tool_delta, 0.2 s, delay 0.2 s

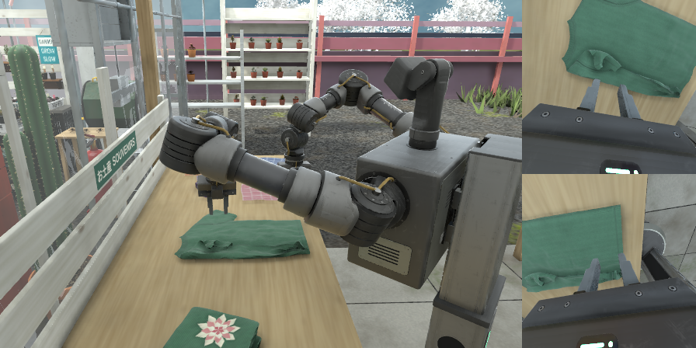R 117 547 1214, 0 100 -8, 99 1 12, 33. L -130 518 1043, -2 97 25, 99 -1 11, 33. Base. Camera 1486, 0 36 93, 100 0 0

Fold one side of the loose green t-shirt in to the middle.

R460499510499501467500 L503491517504496466500 B500500500
